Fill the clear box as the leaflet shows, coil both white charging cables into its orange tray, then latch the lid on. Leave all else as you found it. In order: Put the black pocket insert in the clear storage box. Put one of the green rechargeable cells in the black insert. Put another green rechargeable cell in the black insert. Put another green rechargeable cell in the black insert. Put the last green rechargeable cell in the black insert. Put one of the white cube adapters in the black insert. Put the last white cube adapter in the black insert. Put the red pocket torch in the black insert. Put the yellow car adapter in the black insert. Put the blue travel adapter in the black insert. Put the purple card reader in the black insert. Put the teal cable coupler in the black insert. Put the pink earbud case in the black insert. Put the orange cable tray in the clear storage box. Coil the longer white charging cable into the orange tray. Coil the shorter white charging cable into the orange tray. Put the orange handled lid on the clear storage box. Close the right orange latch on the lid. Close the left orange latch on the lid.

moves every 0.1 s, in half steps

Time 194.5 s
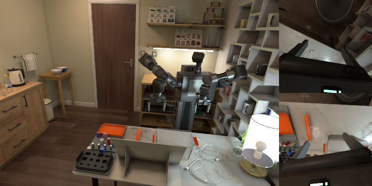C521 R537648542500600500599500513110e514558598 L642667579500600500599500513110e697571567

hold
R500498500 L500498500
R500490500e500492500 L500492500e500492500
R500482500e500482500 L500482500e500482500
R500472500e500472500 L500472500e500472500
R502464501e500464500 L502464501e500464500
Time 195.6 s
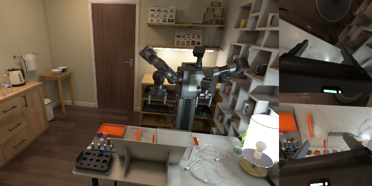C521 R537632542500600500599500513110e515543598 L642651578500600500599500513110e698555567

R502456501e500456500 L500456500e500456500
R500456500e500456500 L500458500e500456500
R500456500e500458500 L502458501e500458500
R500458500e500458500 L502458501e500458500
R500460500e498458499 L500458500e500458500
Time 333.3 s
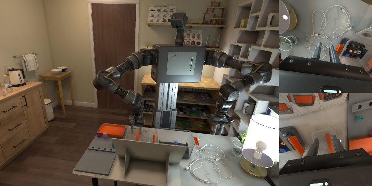C521 R496675501500600500401500514045e447572484 L629655475497600491400497505026e683554490

R387512533500502500500e392470613
R389512538e402466619
R390514541498502499500e422462614
R390516544e436462609
R391516546e447460601
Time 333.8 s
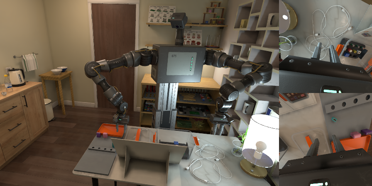C521 R468679511500600500401500515045e425564513 L629655476497600491400497505026e683554490

R393516547
R394514546500502500500
R392516545
R391516546500502500500
R394516546
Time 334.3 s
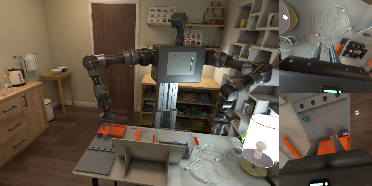C521 R440683523500600500401500516045e418555530 L629655475497600491400497505026e683554490

R394516546500502500500
R401518541
R433528529
R466532515
R488524505
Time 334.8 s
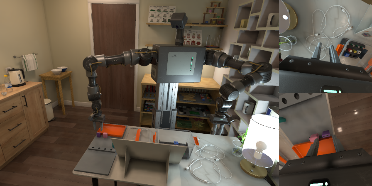C521 R422689531500600500401500517045e417556531 L629655476497600491400497505026e683554490

R496510502
hold
hold
hold
hold
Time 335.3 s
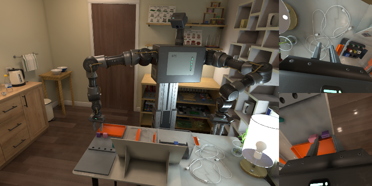C521 R422690531500600500401500517045e418557530 L629655476497600491400497505026e683554490

R501504498500500500496
R501510498500498500500
R502512501
R502512501500498500500
R502512501500498500500
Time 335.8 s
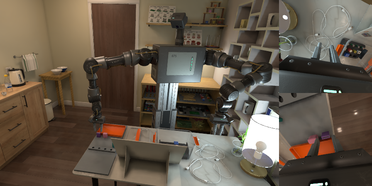C521 R423692531500600500401500516041e418559529 L629655476497600491400497505026e683554490

R501512498e502512501
R500514500500498500500
R501516503
R503522499
R500524500
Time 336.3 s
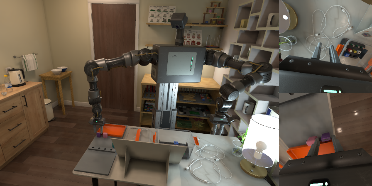C521 R423697531500600500401500515041e419564528 L629655476497600491400497505026e683554490

R500518500
R500510500
hold
hold
hold
R500498500500498500460
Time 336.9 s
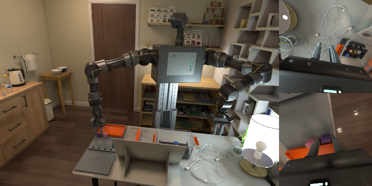C521 R423699531500600500401500515041e420566527 L629655476497600491400497505026e683554490

hold
R500500500
hold
R503486499
R505462498
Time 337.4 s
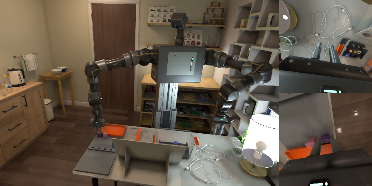C521 R423698530500600500401500514030e420565527 L629655475497600491400497505026e683554490

R513436494
R532416488
R557416477
R581434467
R597454458
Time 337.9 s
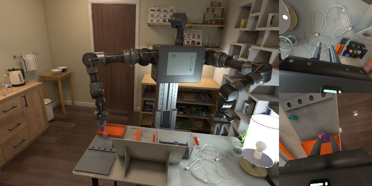C521 R433680526500600500401500514030e416550535 L629654476497600491400497505026e683554490

R604470455
R606480454500498500500
R606482454
R606480454
R608480455
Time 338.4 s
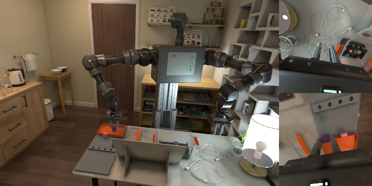C521 R460674515500600500401500513030e419557527 L629655475497600491400497505026e683554490

R606480454500498500500e535552419
R606480454
R605480456
R608482460
R609484465
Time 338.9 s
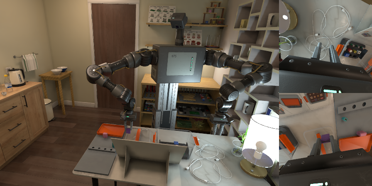C521 R487668503500600500401500512030e431570503 L629655475497600491400497505026e683554490

R611486471502498501500
R614486477e627528377
R617488481e645504373
R616490485e657492385
R615492492e663486404
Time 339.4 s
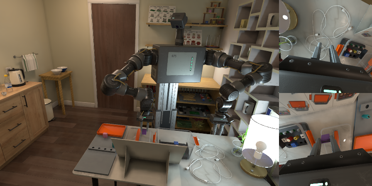C521 R516665497500600500401500511030e464575473 L629655475497600491400497505026e683554490

R616492499500498500500e664486425
R614494505e662488445
R614496510e664482462
R614498514e653484477
R617498513
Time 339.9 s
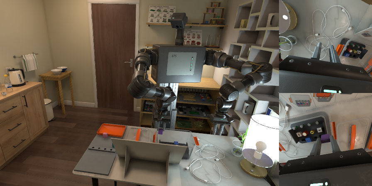C521 R545664498500600500400500510030e505571459 L629654475497600491400497505026e683554490

R616500518500498500500
R615506517501498498500
R614516518504498498500
R605534518507500495500
R594558517512500491500
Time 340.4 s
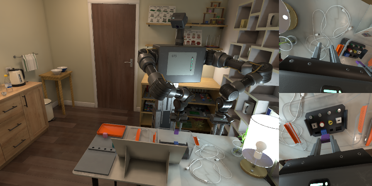C521 R574668502501600503400500509030e532576463 L629655476497600491400497505026e683554490

R574580515517500487500
R551598511521502484500
R527594506519502483500
R510576503515502486500
R501548503509502492500
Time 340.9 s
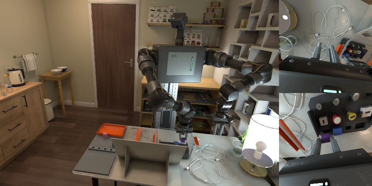C521 R586689505512598518401510511030e528593470 L629655475497600491400497505026e683554490

R499524502505500496500
hold
R498502499
hold
hold
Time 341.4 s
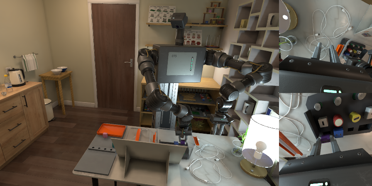C521 R586692505513597520401511511030e527595471 L629655475497600491400497505026e683554490

hold
R500500500
R500504500
R500508500500502500500
R497512501
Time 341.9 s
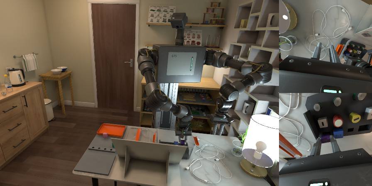C521 R586693505513597520401511511030e526595471 L629655476497600491400497505026e683554490

R497512501
R499512502
R500510500
R498506499
R495502497
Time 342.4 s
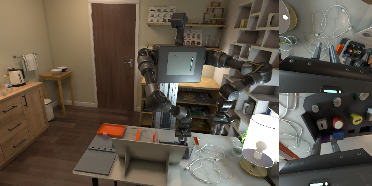C521 R586695505514597520401511512030e526597472 L629655476497600491400497505026e683554490

R493500496
R495500497496500502500
R500500500490500506500
R504502505483500509500
R505504507481500510500
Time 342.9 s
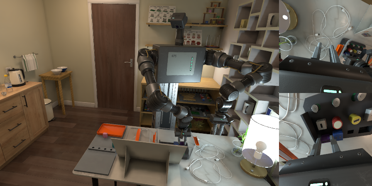C521 R585695505511598514401509511030e529597473 L629655475497600491400497505026e683554490

R505504507482500511500
R503506506486500508500
R502508504490500506500
R501510503494500503500
R502510501495500502500
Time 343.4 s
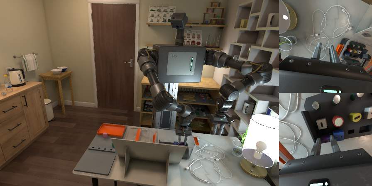C521 R586697506504600503401504510030e537598476 L629655475497600491400497505026e683554490

R502510501
R500512500
R500512500
R500510500
hold
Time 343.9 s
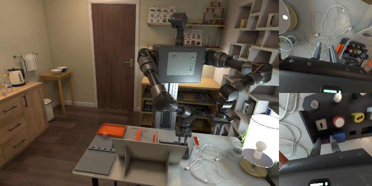C521 R586700506504600501401503511030e538600477 L629655475497600491400497505026e683554490

hold
R500500500
hold
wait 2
R500500500500500500510
R500500500500500500506
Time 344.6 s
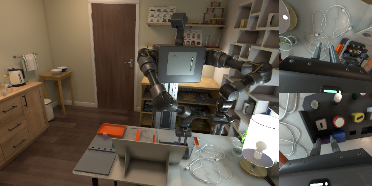C521 R586700506504600501401503511030e537600477 L629655476497600491400497505026e683554490

hold
hold
R500492500
R497470501499500502500
R494442499
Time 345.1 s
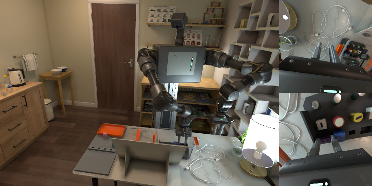C521 R586697506503600501401503510036e538599477 L629655475497600491400497505026e683554490

R483414497498502503500
R465402494500506504500
R441406490500510504500e481424452
R418426486500514504496e465424452
R398450481500518504500e434446458
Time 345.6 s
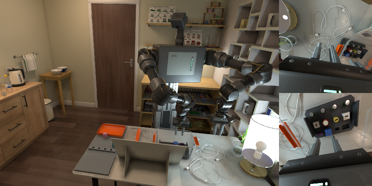C521 R575676504501600500401501517036e533583466 L629655475496600491400497505026e683554490

R386474482501520503500e405474469
R382488481502520501500
R382496481500520500500
R383500480500520500500
R384502482500520500500
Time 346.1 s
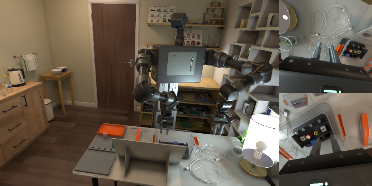C521 R546672499501600500406501534032e503579462 L629655475497600491400497505026e683554490

R384502482502520501500
R380502485501520503500e357480529
R381502488499520502500e356478543
R383504491500520500500e356474556
R383506496500520500500
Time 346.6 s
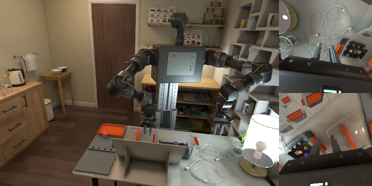C521 R516673496500600500413500550032e467575471 L629655475497600491400497505026e683554490

R384506498500520500500
R383508503500520500500
R383510507500520500500
R383512512500520500500
R383514516500520500500
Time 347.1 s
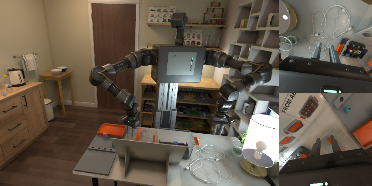C521 R486675497500600501424499564032e436567495 L629655475497600491400497505026e683554490

R385514516498520499500
R387520517498520499500
R397538515500518500500
R417552513500514500500
R451556505500508500500
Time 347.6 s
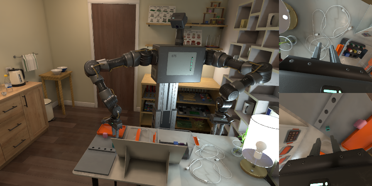C521 R459683501500600500435500576032e424563514 L629654476497600491400497505026e683554490

R481548501
R497528501
R499510502
hold
hold
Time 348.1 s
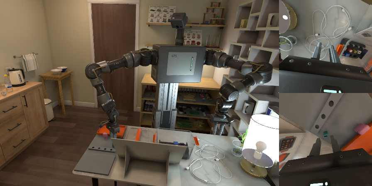C521 R457690501500600500436500577032e425566512 L629655475497600491400497505026e683554490

R502500501
hold
hold
hold
R500512500500504500500
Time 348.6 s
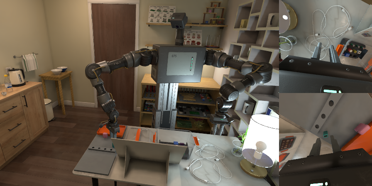C521 R457690501500600500436500577032e425566512 L629655475497600491400497505026e683554490

R500524500500506500500
R501532498500506500500
R499532497499506502500
R500530500
R499524502
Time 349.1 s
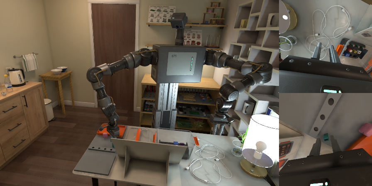C521 R457697501500600500439500580032e428572509 L629655475497600491400497505026e683554490

R500514500
R500506500
hold
hold
hold
R502500501500500500468
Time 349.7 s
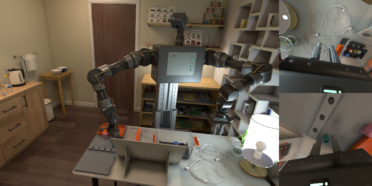C521 R457699501500600500439500580032e429573509 L629655475497600491400497505026e683554490

hold
hold
hold
hold
hold
R500486500
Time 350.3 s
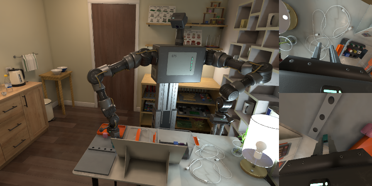C521 R457699501500600500439500580017e429573509 L629655475497600491400497505026e683554490

R503460499
R515432497500496500500
R534412496500492500500
R560410492500488500500
R582422489501482498500
